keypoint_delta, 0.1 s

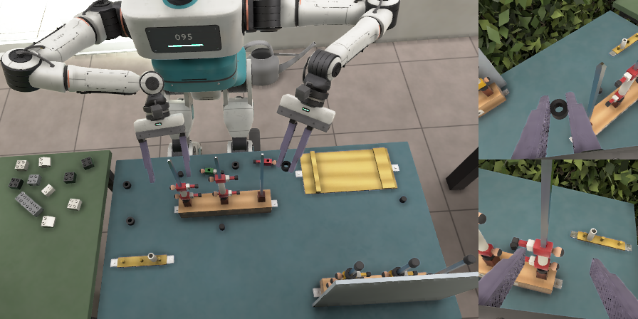R -237 940 462, 11 71 -70, -99 0 -15, 92. L 83 847 439, -33 71 -63, -89 -1 46, 23. Base. Camera 1835, -4 88 47, 100 4 0

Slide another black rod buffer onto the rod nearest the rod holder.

R448493480482502511566502503 L492451494502500505458500521 B500500500
